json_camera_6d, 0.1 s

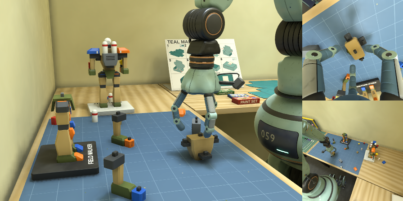R 121 66 750, -1 97 23, -67 17 -72, 69, tips 0 -43 146, 37 21 146, -37 21 146. Base. Camera 1099, 0 -97 -23
{"arm": {"position": [0.121, 0.066, 0.750], "rotation": [0.744, 0.159, -0.650, -0.669, 0.168, -0.724], "gripper": 0.069, "thumb": [0.000, -0.043, 0.146], "index": [0.037, 0.021, 0.146], "middle": [-0.037, 0.021, 0.146]}, "base": [0.000, 0.000, 0.000]}

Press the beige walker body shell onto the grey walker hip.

{"arm": {"position": [0.121, 0.086, 0.756], "rotation": [0.744, 0.153, -0.651, -0.669, 0.173, -0.723], "gripper": 0.070, "thumb": [0.000, -0.043, 0.146], "index": [0.036, 0.021, 0.147], "middle": [-0.037, 0.022, 0.146]}, "base": [0.000, 0.000, 0.000]}
